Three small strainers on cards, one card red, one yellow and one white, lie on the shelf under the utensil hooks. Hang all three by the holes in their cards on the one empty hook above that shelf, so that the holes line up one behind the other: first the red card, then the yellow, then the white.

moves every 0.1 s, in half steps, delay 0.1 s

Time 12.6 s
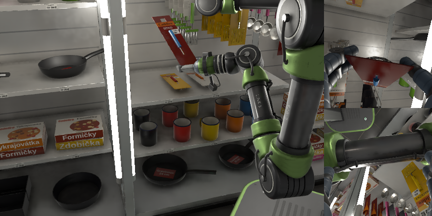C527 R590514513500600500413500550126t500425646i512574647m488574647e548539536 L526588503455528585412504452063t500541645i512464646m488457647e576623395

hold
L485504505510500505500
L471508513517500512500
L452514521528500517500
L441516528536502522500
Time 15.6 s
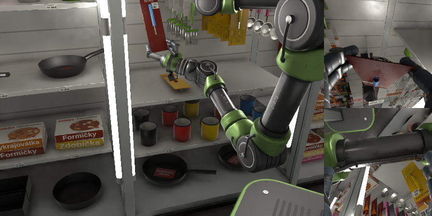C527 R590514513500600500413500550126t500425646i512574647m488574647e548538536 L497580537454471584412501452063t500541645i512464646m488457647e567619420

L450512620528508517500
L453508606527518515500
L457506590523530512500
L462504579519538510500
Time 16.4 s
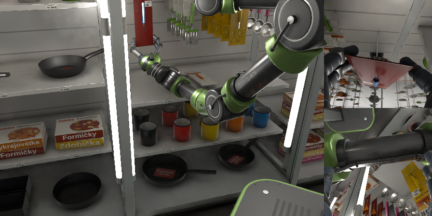C527 R590514514500600500413500550126t500425646i512574647m488574647e548538536 L483583569480444580404497474063t500541645i512464646m488457647e549600452

hold
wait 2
Lt500489499i500510498m500511499
Lt500500499i500501500m500501500
Lt500501500i500499500m500499500
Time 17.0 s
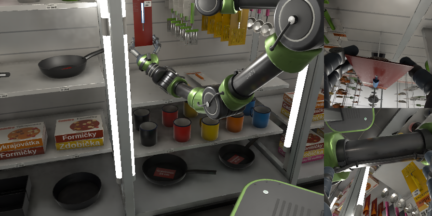C527 R590514514500600500413500550126t500425646i512574647m488574647e548538536 L483583570483443580403497478063t500541645i512464647m488457647e548599453

Lt500502500i500497500m500497500
Lt500503500i500496500m500496500
Lt500507500i500488500m500492500
Lt500512501i500484500m500488500
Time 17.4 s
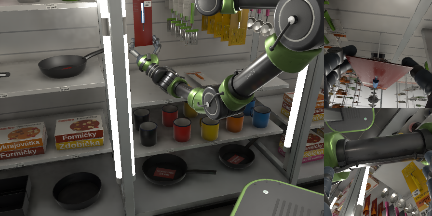C527 R590514514500600500413500550126t500425646i512574647m488574647e548538536 L483583570483443581403498478069t500544645i512461647m488454647e548599452

Lm500493500
Lm500498500
hold
L506498484
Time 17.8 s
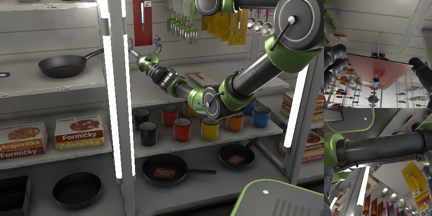C527 R590514514500600500413500550126t500425646i512574647m488574647e548538536 L483583570483443581403498478093t500555646i512446647m488445647e548599452

L512498461498500500500
L523500434494498499500
L535502413488494497500
L549506396482490494500
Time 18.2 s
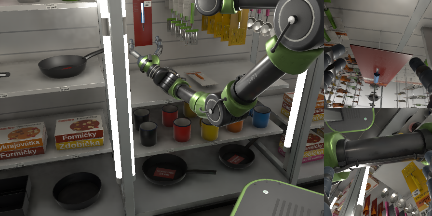C527 R590514514500600500413500550126t500425646i512574647m488574647e548538536 L484583565483445581403498478093t500556646i512446647m488445647e550604447

L562508384477488490500
L569508376473488489500
L573508373469488489500
L573508373467486489500
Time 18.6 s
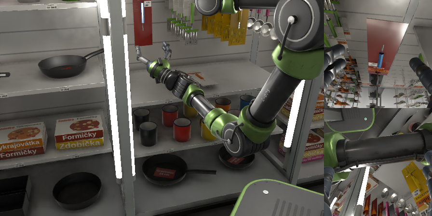C527 R590514514500600500413500550126t500425646i512574647m488574647e548538536 L493585547475456586404499472093t500556646i512446647m488445647e562617426

L573510373467484487500
L572512381465486486500
L571518391461486486500
L565522416457490486500
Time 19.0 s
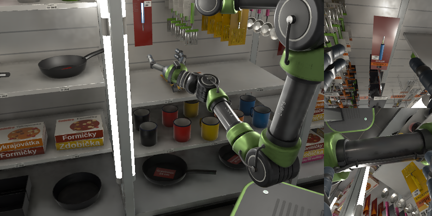C527 R590514513500600500413500550126t500425646i512574647m488574647e548538536 L505588526465476590407500464093t500556646i512446647m488445647e573622404

L555528449455494485500
L542532486453498483500
L532536517453502483500
L526536537451506483500
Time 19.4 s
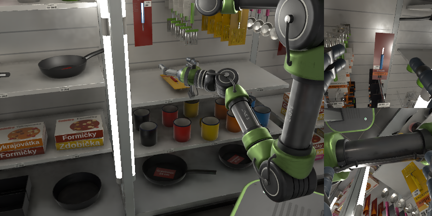C527 R590514513500600500413500550126t500425646i512574647m488574647e548539536 L515593515460503592408499460093t500556646i512446647m488445647e576623394

L525536547451508483500
L523536549451508483500
L525538549453508483500
L523538549453506483500
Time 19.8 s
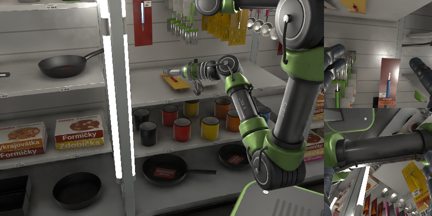C527 R590514513500600500413500550126t500425646i512574647m488574647e548539536 L519600522465532588407497463093t500556646i512446647m488445647e574622405

L523538551453506483500
L521536550453506483500
L521536550453508483500
L521536550453508483500
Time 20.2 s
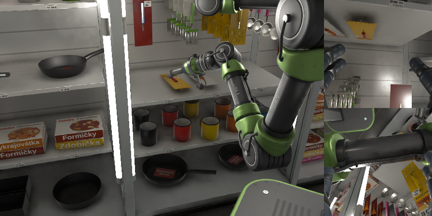C527 R590514514500600500413500550126t500425646i512574647m488574647e548538536 L523607531472557577405497468093t500556646i512446647m488445647e571620420

L521536548453508483500
L520534546457506484500
L518528538463506486500
L513518527475504491500
